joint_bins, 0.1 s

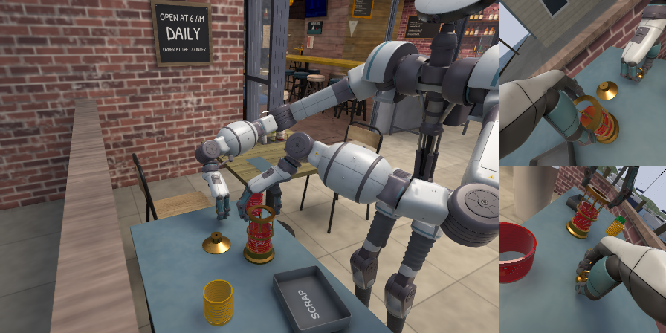R joints 52 47 -49 70 97 -68 -74, 701 -352 44, 1 1 -100, 21 98 2, 18, tips 21 38 153, 34 75 154, 9 77 154. L joints 66 21 -72 101 30 -79 57, 671 -114 171, 0 0 -100, -96 28 0, 87, tips 22 -2 154, 34 -109 154, 9 -110 155. Torso joints 560. Camera 1137 555 694, -49 -77 -41, -85 53 2

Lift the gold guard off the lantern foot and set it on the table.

128 128 128 128 128 128 128 6 128 128 128 128 128 128 128 128 128 132 128 130 131 132 123 128 155 128 128 128 128 128 128 128 128 128 128
